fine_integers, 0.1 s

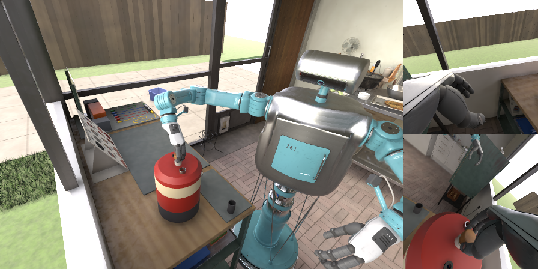R 450 -425 321, 0 0 -100, 59 80 0, 24, tips 14 27 124, 23 67 125, 4 67 125. L 563 102 358, -9 -54 -84, -98 18 0, 50, tips 15 -14 124, 21 -79 125, 4 -79 126. Base. Camera 949 -44 832, -73 -41 -55, -51 86 5
44979,-42505,32121,-9809,-29814,61,2446,1433,2715,12382,2256,6661,12524,389,6661,12468,56251,10250,35833,16996,-20352,5120,5015,1488,-1422,12441,2116,-7940,12507,424,-7934,12552,0,0,0

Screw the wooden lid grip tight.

44973,-42488,31921,-16458,-26635,-35,946,1933,6115,10982,1956,4261,11624,489,5561,12068,56329,10236,35810,17007,-20353,5110,5008,1494,-1398,12441,2112,-7960,12551,427,-7940,12548,-3,-10,-1
